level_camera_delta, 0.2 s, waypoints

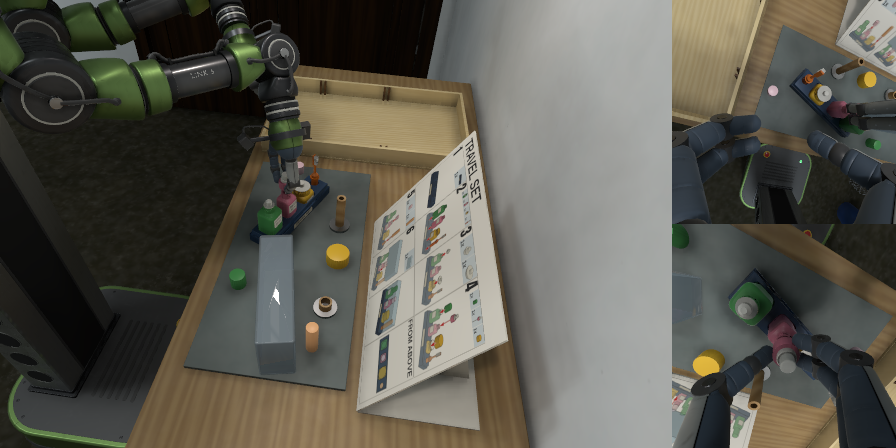R -72 591 686, -3 100 6, -39 -7 92, 18, tips 0 -18 145, 12 17 147, -12 17 147. L -123 508 862, 39 91 -17, 9 -22 -97, 42, tips 0 30 129, 12 -29 130, -12 -29 130. Base. Camera 713, 3 72 70, 100 -5 0

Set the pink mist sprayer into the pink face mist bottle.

R500506500500501498486t500513495i500490496m500489496 L499500499500500500499t500500500i500500500m500500500 B501501500
